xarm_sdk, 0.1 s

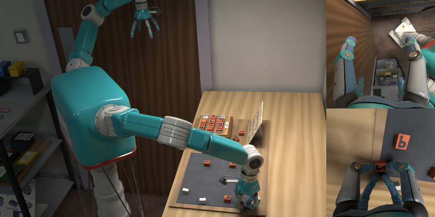R 355 -631 29, -7 4 -100, 97 24 -6, 21, tips 0 -23 122, 23 0 122, 0 12 118, -13 0 118. L 419 301 419, 0 0 -100, 0 -100 0, 126, tips 0 73 123, 73 0 123, 0 -73 123, -73 0 123. Base. Camera -295 -1533 1092, 33 80 -50, 89 -44 -11
right.set_servo_cartesian([355.4, -631.5, 28.5, -176.8, -3.2, 103.6])
right.set_gripper_position(144)
right.move_thumb(0.0, -22.7, 122.4)
right.move_index(22.9, 0.0, 122.0)
right.move_middle(0.0, 12.1, 118.2)
right.move_ring(-12.5, 0.0, 118.2)
left.set_servo_cartesian([419.4, 301.2, 418.8, 180.0, 0.1, 0.0])
left.set_gripper_position(850)
left.move_thumb(0.0, 72.7, 123.1)
left.move_index(72.8, 0.0, 123.1)
left.move_middle(0.0, -72.8, 123.1)
left.move_ring(-72.8, 0.0, 123.1)
base.move(0.0, 0.0, 0.0)

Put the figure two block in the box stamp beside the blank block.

right.set_servo_cartesian([354.8, -631.9, 29.2, -176.8, -3.2, 103.6])
right.set_gripper_position(36)
right.move_thumb(0.0, -14.9, 119.3)
right.move_index(10.2, 0.0, 117.2)
right.move_middle(0.0, 11.1, 118.2)
right.move_ring(-11.6, 0.0, 117.7)
left.set_servo_cartesian([419.6, 301.2, 418.7, 180.0, 0.0, 0.0])
base.move(0.2, 0.0, 0.0)
